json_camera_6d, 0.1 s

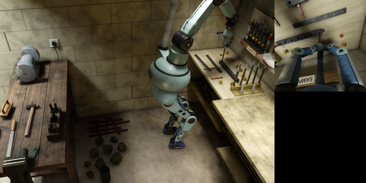R 778 -411 2243, 3 76 65, 55 -56 62, 12, tips 0 -13 146, 13 7 146, -12 6 146. Base. Camera 1963, 0 -79 -62
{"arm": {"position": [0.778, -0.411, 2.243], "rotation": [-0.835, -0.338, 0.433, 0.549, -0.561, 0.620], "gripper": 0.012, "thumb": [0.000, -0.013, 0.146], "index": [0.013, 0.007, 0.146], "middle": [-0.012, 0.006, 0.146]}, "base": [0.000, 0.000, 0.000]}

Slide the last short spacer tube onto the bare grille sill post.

{"arm": {"position": [0.778, -0.400, 2.252], "rotation": [-0.835, -0.335, 0.436, 0.549, -0.555, 0.625], "gripper": 0.000, "thumb": [0.000, -0.005, 0.142], "index": [0.003, 0.001, 0.141], "middle": [-0.003, 0.001, 0.141]}, "base": [0.000, 0.000, 0.000]}
